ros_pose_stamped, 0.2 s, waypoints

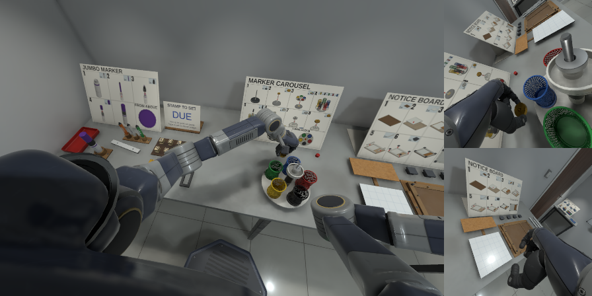R 421 -474 252, 14 2 -99, 74 -67 8, 22, tips 17 21 107, 17 72 108, 6 44 74, -10 40 66, -21 39 60. L 583 -61 84, 1 0 -100, -57 82 0, 13, tips 15 -27 124, 15 -66 125, 6 -44 67, -10 -40 60, -21 -40 54. Base. Camera 103 27 680, 55 23 -81, 39 -92 0
right_pose: {position: {x: 0.4207, y: -0.4744, z: 0.2522}, orientation: {x: 0.911, y: 0.406, z: 0.067, w: 0.016}}
right_gripper: {position: 0.0222}
right_thumb: {thumb_x: 0.0167, thumb_y: 0.0210, thumb_z: 0.1066}
right_index: {index_x: 0.0167, index_y: 0.0723, index_z: 0.1075}
right_middle: {middle_x: 0.0064, middle_y: 0.0439, middle_z: 0.0739}
right_ring: {ring_x: -0.0097, ring_y: 0.0403, ring_z: 0.0660}
right_little: {little_x: -0.0210, little_y: 0.0387, little_z: 0.0597}
left_pose: {position: {x: 0.5830, y: -0.0615, z: 0.0839}, orientation: {x: -0.298, y: 0.954, z: -0.001, w: 0.004}}
left_gripper: {position: 0.0132}
left_thumb: {thumb_x: 0.0148, thumb_y: -0.0268, thumb_z: 0.1242}
left_index: {index_x: 0.0148, index_y: -0.0664, index_z: 0.1250}
left_middle: {middle_x: 0.0062, middle_y: -0.0436, middle_z: 0.0673}
left_ring: {ring_x: -0.0099, ring_y: -0.0401, ring_z: 0.0598}
left_little: {little_x: -0.0212, little_y: -0.0396, little_z: 0.0541}
base: {forward: 0.0000, left: 0.0000, turn_left: 0.000}

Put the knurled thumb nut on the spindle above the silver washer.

right_pose: {position: {x: 0.4207, y: -0.4741, z: 0.2524}, orientation: {x: 0.912, y: 0.406, z: 0.064, w: 0.016}}
right_gripper: {position: 0.0218}
right_thumb: {thumb_x: 0.0159, thumb_y: 0.0209, thumb_z: 0.1066}
right_index: {index_x: 0.0163, index_y: 0.0718, index_z: 0.1077}
right_middle: {middle_x: 0.0064, middle_y: 0.0439, middle_z: 0.0740}
right_ring: {ring_x: -0.0098, ring_y: 0.0404, ring_z: 0.0655}
right_little: {little_x: -0.0208, little_y: 0.0386, little_z: 0.0597}
left_pose: {position: {x: 0.5282, y: -0.0341, z: 0.1616}, orientation: {x: -0.441, y: 0.897, z: 0.002, w: 0.002}}
left_gripper: {position: 0.0000}
left_thumb: {thumb_x: 0.0160, thumb_y: -0.0405, thumb_z: 0.1209}
left_index: {index_x: 0.0167, index_y: -0.0525, index_z: 0.1212}
left_middle: {middle_x: 0.0062, middle_y: -0.0436, middle_z: 0.0633}
left_ring: {ring_x: -0.0100, ring_y: -0.0412, ring_z: 0.0577}
left_little: {little_x: -0.0213, little_y: -0.0408, little_z: 0.0514}
base: {forward: -0.0002, left: -0.0003, turn_left: -0.001}
